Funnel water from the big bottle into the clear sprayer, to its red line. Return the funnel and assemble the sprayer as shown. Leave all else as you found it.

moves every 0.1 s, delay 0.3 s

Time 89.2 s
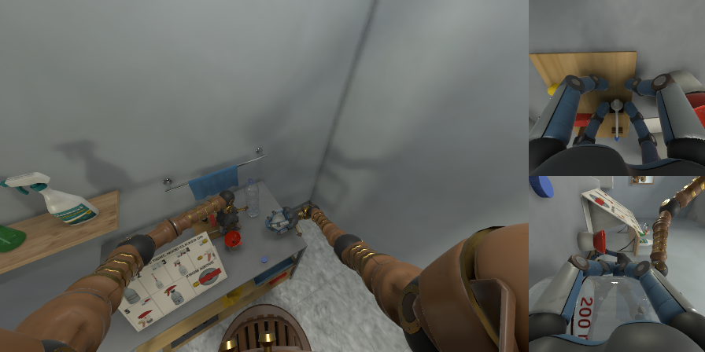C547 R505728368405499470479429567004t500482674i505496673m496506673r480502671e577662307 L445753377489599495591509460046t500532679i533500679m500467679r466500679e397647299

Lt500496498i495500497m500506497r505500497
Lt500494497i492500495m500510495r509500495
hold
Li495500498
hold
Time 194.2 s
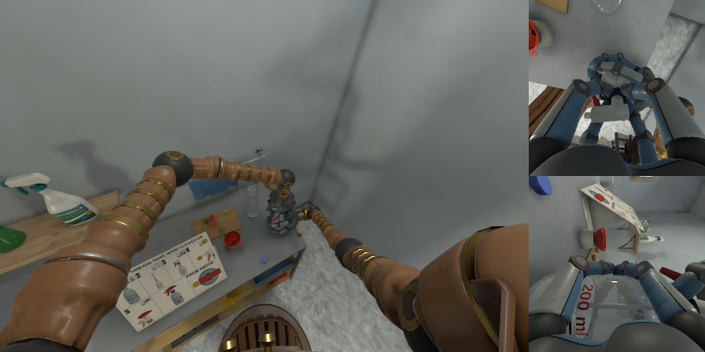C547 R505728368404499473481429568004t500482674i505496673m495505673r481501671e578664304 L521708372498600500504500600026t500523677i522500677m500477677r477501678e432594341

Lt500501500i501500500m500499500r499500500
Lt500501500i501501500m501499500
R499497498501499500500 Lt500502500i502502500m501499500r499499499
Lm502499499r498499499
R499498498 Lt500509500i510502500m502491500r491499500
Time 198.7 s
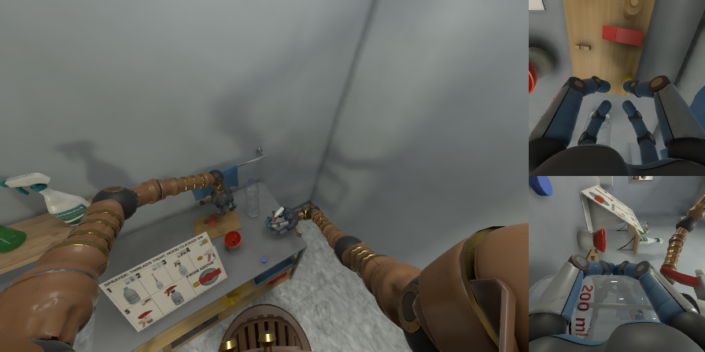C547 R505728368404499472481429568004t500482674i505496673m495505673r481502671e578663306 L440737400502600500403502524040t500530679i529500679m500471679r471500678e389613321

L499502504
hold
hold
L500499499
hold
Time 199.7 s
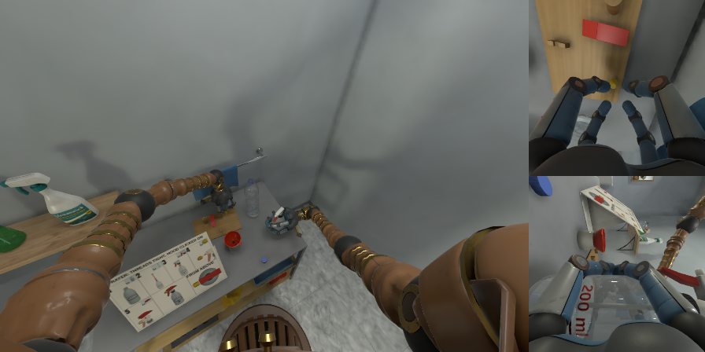C547 R505728368404499471481429568004t500482674i505496673m495505673r481502671e577663306 L436744407500600501402500519040t500530679i529500679m500471679r471500678e400618324

hold
hold
hold
hold
hold
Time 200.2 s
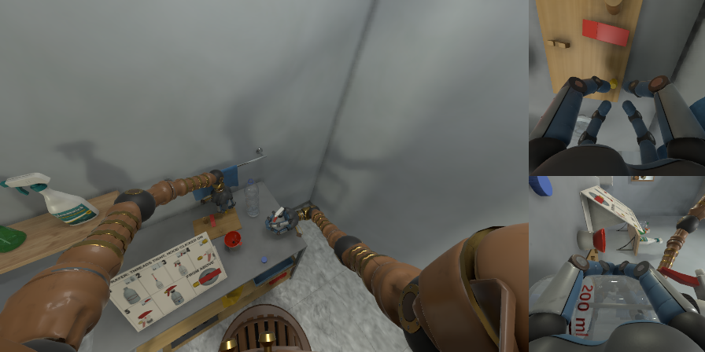C547 R505728368404499471481429568004t500482674i505496673m495505673r481502671e577663306 L436744407500600501402500519040t500530679i529500679m500471679r471500678e400618324

hold
hold
hold
hold
hold
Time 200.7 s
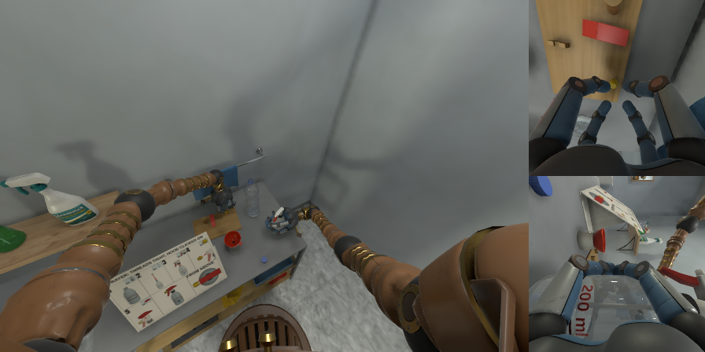C547 R505728368404499471481429568004t500482674i505496673m495505673r481502671e577663306 L436744407500600501402500519040t500530679i529500679m500471679r471500678e400618324

hold
hold
hold
hold
hold
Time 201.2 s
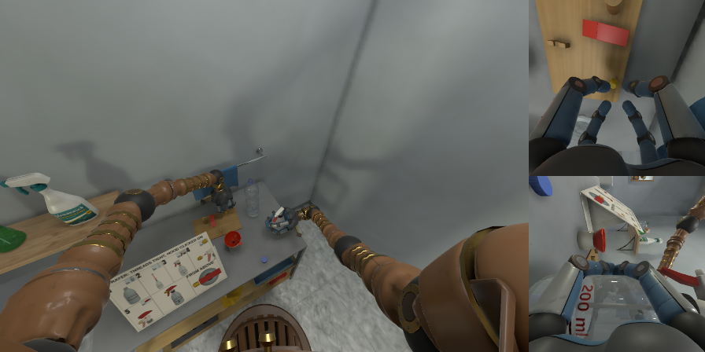C547 R505728368404499471481429568004t500482674i505496673m495505673r481502671e577663306 L436744406500600501402500519040t500530679i529500679m500471679r471500678e400618324

hold
hold
hold
hold
hold
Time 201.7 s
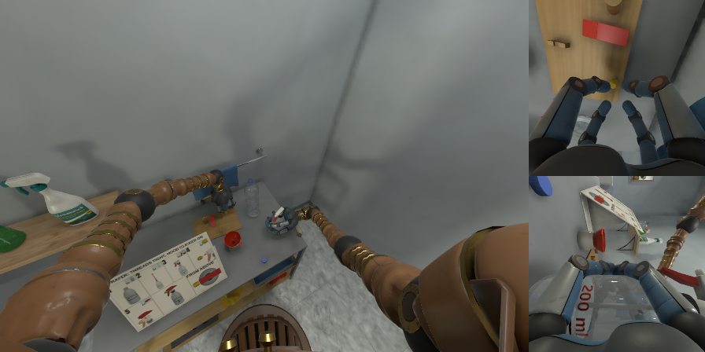C547 R505728368404499471481429568004t500482674i505496673m495505673r481502671e577663306 L436744406500600501402500519040t500530679i529500679m500471679r471500678e400618324

hold
hold
hold
hold
hold
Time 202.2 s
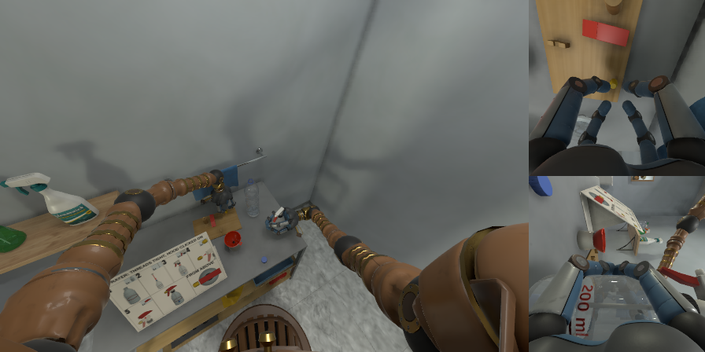C547 R505728368404499471481429568004t500482674i505496673m495505673r481502671e577663306 L436744406500600501402500519040t500530679i529500679m500471679r471500678e400618324

hold
hold
hold
hold
hold
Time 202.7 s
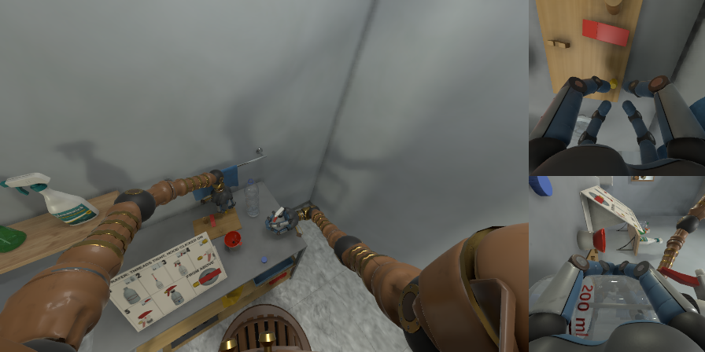C547 R505728368404499471481429568004t500482674i505496673m495505673r481502671e577663306 L436744406500600501402500519040t500530679i529500679m500471679r471500678e400618324

hold
hold
hold
hold
hold
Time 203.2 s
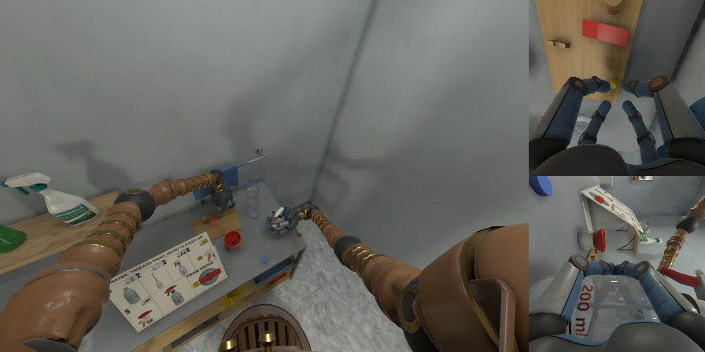C547 R505728368404499471481429568004t500482674i505496673m495505673r481502671e577663306 L436744406500600501402500519040t500530679i529500679m500471679r471500678e400618324

hold
hold
hold
hold
hold
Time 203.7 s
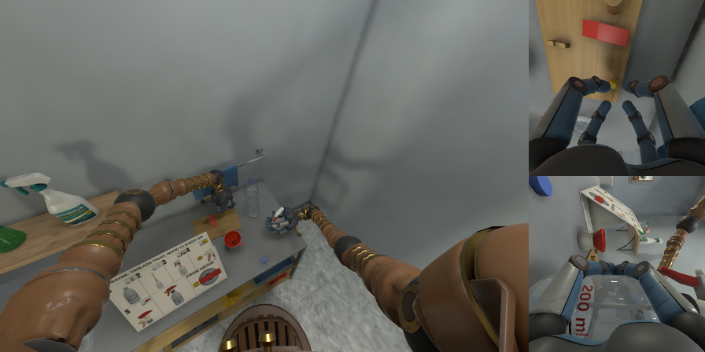C547 R505728368404499471481429568004t500482674i505496673m495505673r481502671e577663306 L436744406500600501402500519040t500530679i529500679m500471679r471500678e400618324

hold
hold
hold
hold
hold
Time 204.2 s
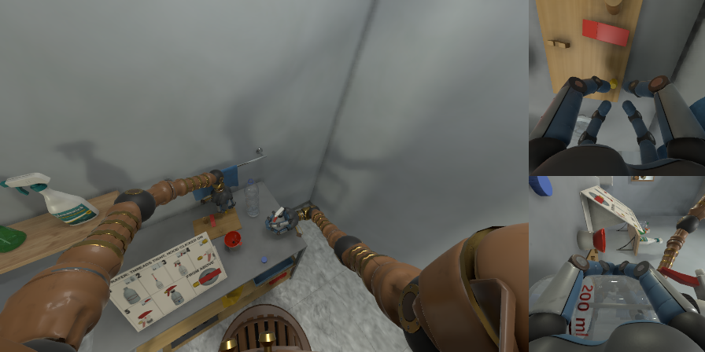C547 R505728368404499471481429568004t500482674i505496673m495505673r481502671e577663306 L436744406500600501402500519040t500530679i529500679m500471679r471500678e400618324

hold
hold
hold
hold
hold
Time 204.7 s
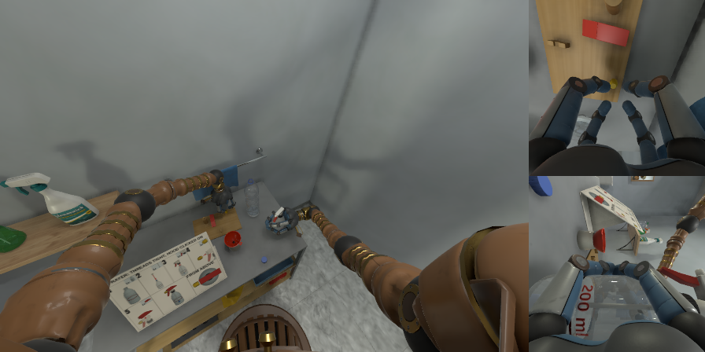C547 R505728368404499471481429568004t500482674i505496673m495505673r481502671e577663306 L436744406500600501402500519040t500530679i529500679m500471679r471500678e400618324

hold
hold
hold
hold
hold
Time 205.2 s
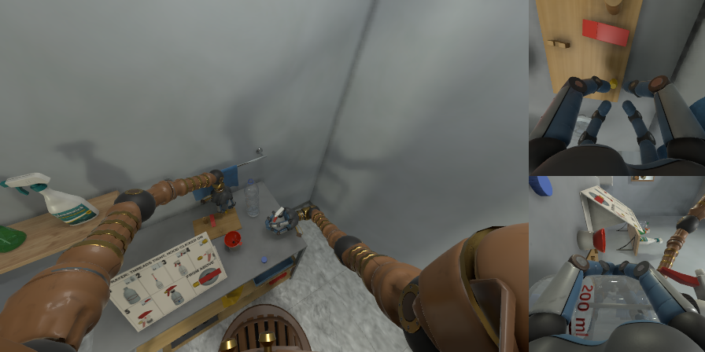C547 R505728368404499471481429568004t500482674i505496673m495505673r481502671e577663306 L436744406500600501402500519040t500530679i529500679m500471679r471500678e400618324

hold
hold
hold
hold
hold
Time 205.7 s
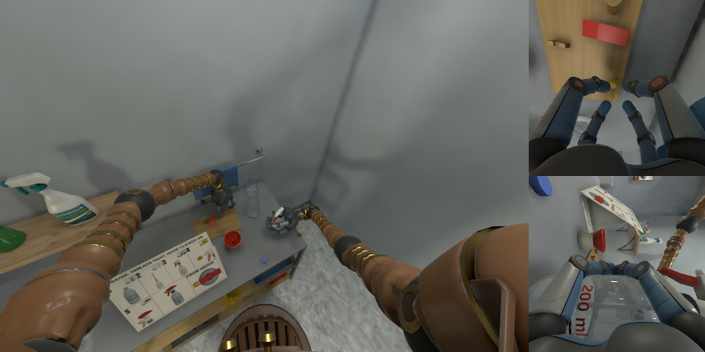C547 R505728368404499471481429568004t500482674i505496673m495505673r481502671e577663306 L436744406500600501402500519040t500530679i529500679m500471679r471500678e400618324

hold
hold
hold
hold
hold
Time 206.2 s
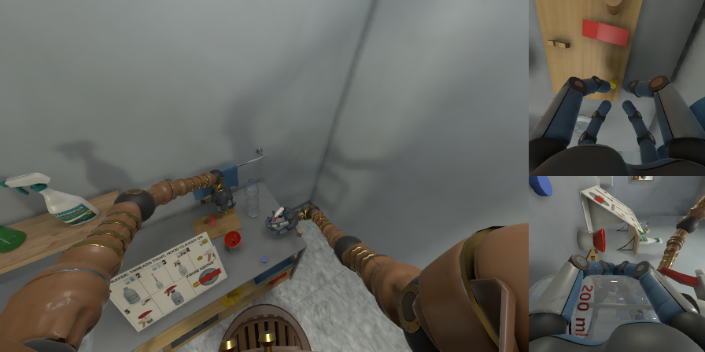C547 R505728368404499471481429568004t500482674i505496673m495505673r481502671e577663306 L436744406500600501402500519040t500530679i529500679m500471679r471500678e400618324

hold
hold
hold
hold
hold
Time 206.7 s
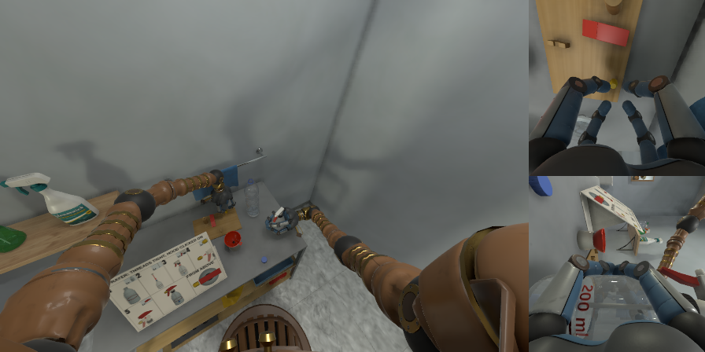C547 R505728368404499471481429568004t500482674i505496673m495505673r481502671e577663306 L436744406500600501402500519040t500530679i529500679m500471679r471500678e400618324

hold
hold
hold
hold
hold
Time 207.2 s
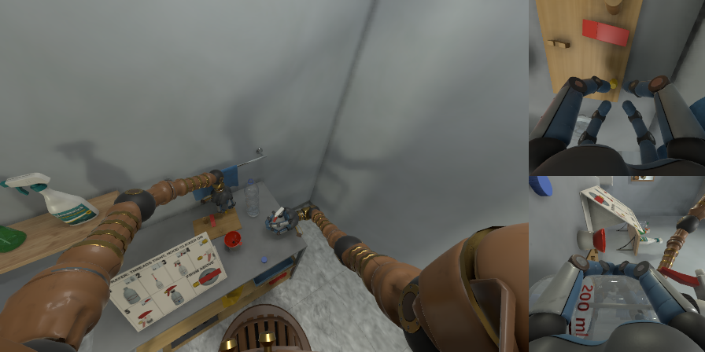C547 R505728368404499471481429568004t500482674i505496673m495505673r481502671e577663306 L436744407500600501402500519040t500530679i529500679m500471679r471500678e400618324

hold
hold
hold
hold
hold
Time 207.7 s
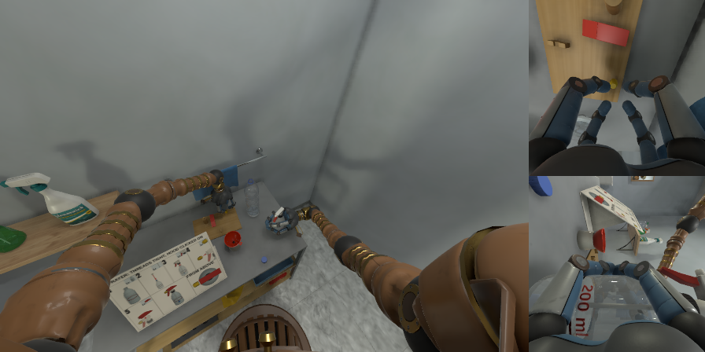C547 R505728368404499471481429568004t500482674i505496673m495505673r481502671e577663306 L436744407500600501402500519040t500530679i529500679m500471679r471500678e400618324

hold
hold
hold
hold
hold
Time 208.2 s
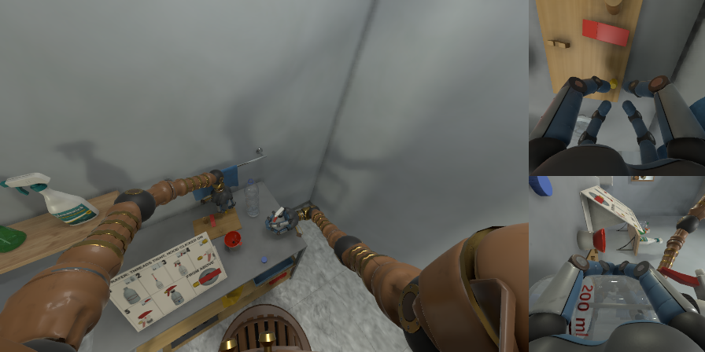C547 R505728368404499471481429568004t500482674i505496673m495505673r481502671e577663306 L436744407500600501402500519040t500530679i529500679m500471679r471500678e400618324

hold
hold
hold
hold
hold
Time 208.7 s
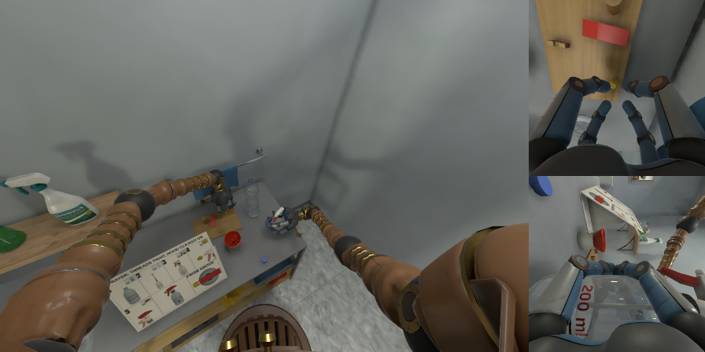C547 R505728368404499471481429568004t500482674i505496673m495505673r481502671e577663306 L436744407500600501402500519040t500530679i529500679m500471679r471500678e400618324

hold
hold
hold
hold
hold
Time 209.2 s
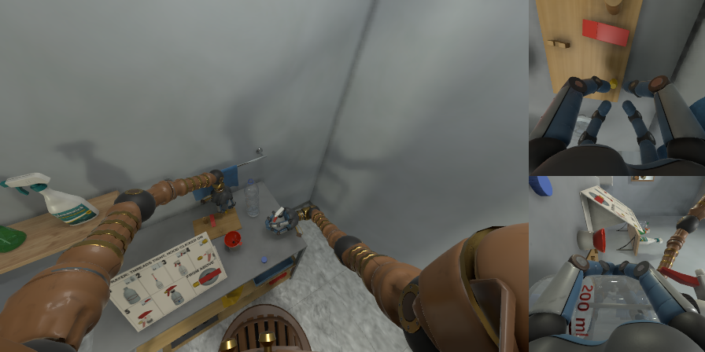C547 R505728368404499471481429568004t500482674i505496673m495505673r481502671e577663306 L436744406500600501402500519040t500530679i529500679m500471679r471500678e400618324

hold
hold
hold
hold
hold
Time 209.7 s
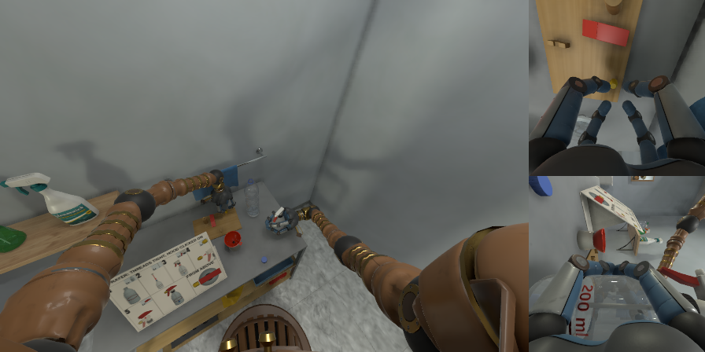C547 R505728368404499471481429568004t500482674i505496673m495505673r481502671e577663306 L437744406500600501402500519040t500530679i529500679m500471679r471500678e400618324

hold
hold
hold
hold
hold
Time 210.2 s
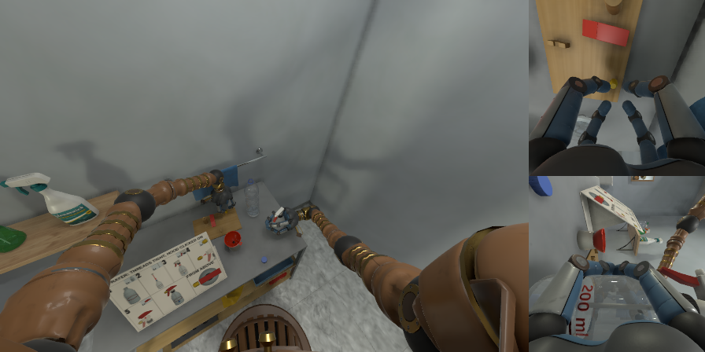C547 R505728368404499471481429568004t500482674i505496673m495505673r481502671e577663306 L436744406500600501402500519040t500530679i529500679m500471679r471500678e400618324

hold
hold
hold
hold
hold
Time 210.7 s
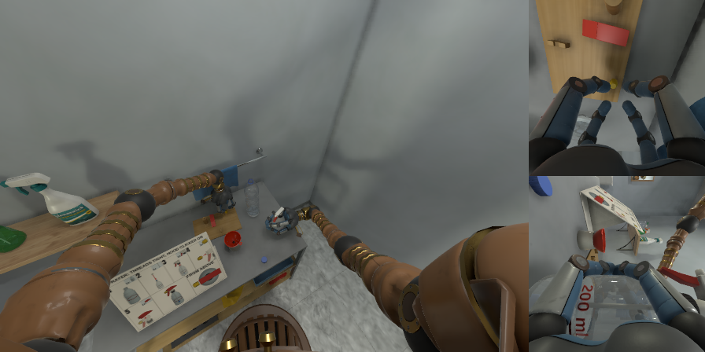C547 R505728368404499471481429568004t500482674i505496673m495505673r481502671e577663306 L437744406500600501402500519040t500530679i529500679m500471679r471500678e400618324

hold
hold
hold
hold
hold
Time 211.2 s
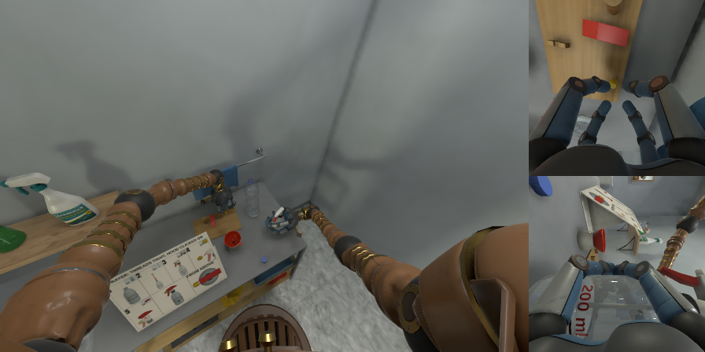C547 R505728368404499471481429568004t500482674i505496673m495505673r481502671e577663306 L436744406500600501402500519040t500530679i529500679m500471679r471500678e400618324

hold
hold
hold
hold
hold
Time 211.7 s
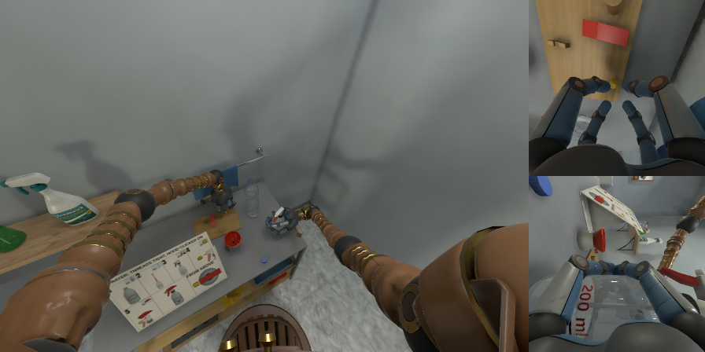C547 R505728368404499471481429568004t500482674i505496673m495505673r481502671e577663306 L436744406500600501402500519040t500530679i529500679m500471679r471500678e400618324

hold
hold
hold
hold
hold
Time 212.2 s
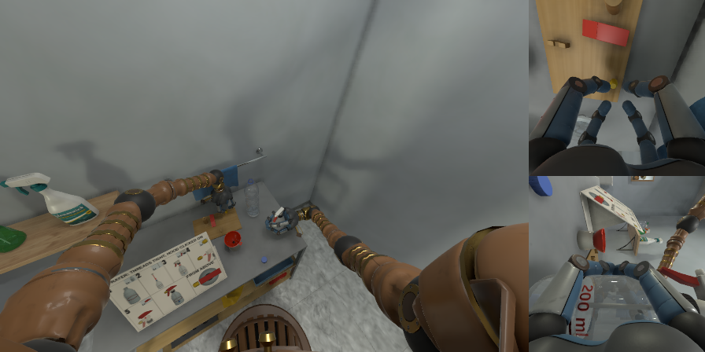C547 R505728368404499471481429568004t500482674i505496673m495505673r481502671e577663306 L436744406500600501402500519040t500530679i529500679m500471679r471500678e400618324

hold
hold
hold
hold
hold
